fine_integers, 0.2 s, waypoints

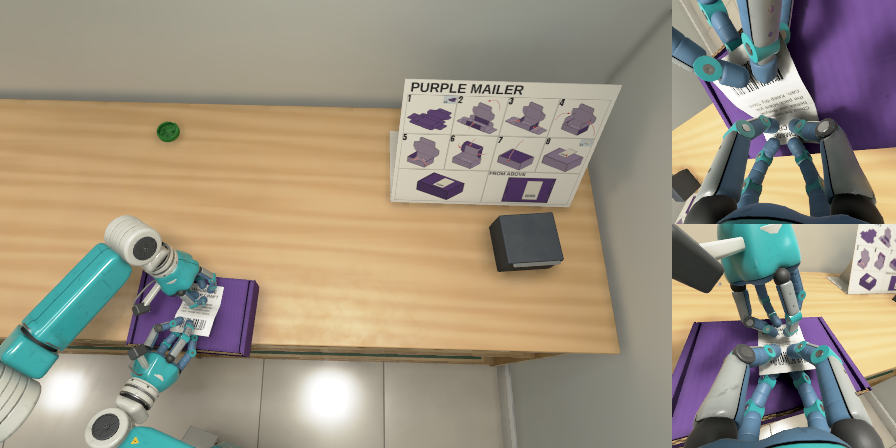R 527 96 926, 92 -6 -38, -28 -79 -55, 13, tips 0 -14 123, 13 0 123, 0 13 123, -10 0 122. L 602 98 910, -11 -35 -93, -55 80 -24, 18, tips 0 16 123, 16 0 123, 0 -16 123, -15 0 123. Base. Camera 503 -214 1845, 32 10 -94, 31 -95 1
52654,9617,92627,-22351,8133,-15244,1321,0,-1365,12298,1325,0,12294,0,1297,12332,-1018,0,12169,60227,9751,90963,8172,-27822,4663,1845,0,1614,12304,1596,0,12309,0,-1571,12305,-1533,0,12296,0,0,0

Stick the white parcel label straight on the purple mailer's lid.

52742,9857,92600,-22365,8114,-15208,1576,0,-1475,12300,1503,0,12309,0,1404,12344,-1918,0,12269,60053,9757,89923,8217,-27715,4641,1874,0,1696,12388,1559,0,12325,0,-1550,12329,-2802,0,12789,-21,0,-2
